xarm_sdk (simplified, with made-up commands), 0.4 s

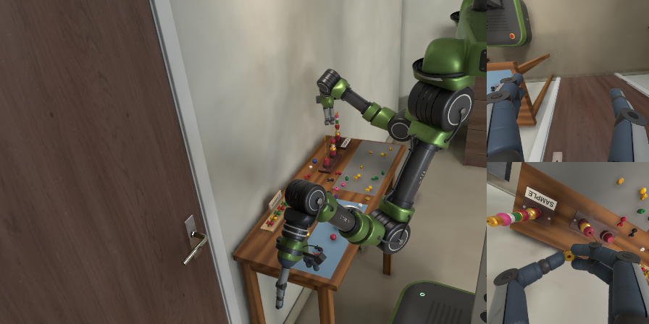R 633 -297 969, 0 0 -100, -55 83 0, 7, tips 0 -13 129, 12 12 131, -12 11 131. L 303 660 1036, 0 0 -100, 13 99 0, 126, tips 0 75 145, 12 -74 147, -12 -74 147. Base. Camera -116 1335 1880, 52 -68 -51, -83 -53 -15
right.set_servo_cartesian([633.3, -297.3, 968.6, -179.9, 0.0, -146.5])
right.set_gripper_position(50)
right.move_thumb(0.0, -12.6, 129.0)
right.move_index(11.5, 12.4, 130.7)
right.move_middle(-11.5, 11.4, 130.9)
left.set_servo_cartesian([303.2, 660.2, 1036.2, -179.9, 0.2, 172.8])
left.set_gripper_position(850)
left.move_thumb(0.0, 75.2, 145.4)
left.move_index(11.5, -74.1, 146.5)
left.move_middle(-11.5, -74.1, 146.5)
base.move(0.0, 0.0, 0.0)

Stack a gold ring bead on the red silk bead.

right.set_servo_cartesian([601.1, -259.5, 990.9, -180.3, 0.1, -140.9])
right.set_gripper_position(0)
right.move_thumb(0.0, -10.5, 128.0)
right.move_index(11.5, 10.3, 129.6)
right.move_middle(-11.5, 9.3, 129.8)
left.set_servo_cartesian([303.0, 660.4, 1036.1, -180.0, 0.2, 172.7])
base.move(-0.2, 0.1, 0.0)
